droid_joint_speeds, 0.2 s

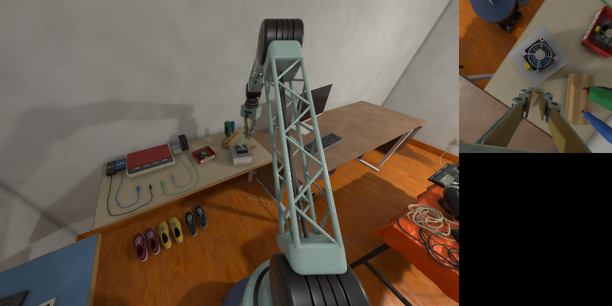R joints 26 52 78 0 51 -144, 861 -406 151, -1 1 -100, 88 47 0, 18. Torso joints 156. Camera 55 171 796, 69 -35 -64, -46 -89 0

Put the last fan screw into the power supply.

[0.07, 0.31, -0.27, 0.00, -0.04, -0.07, 0.90, 0.000]
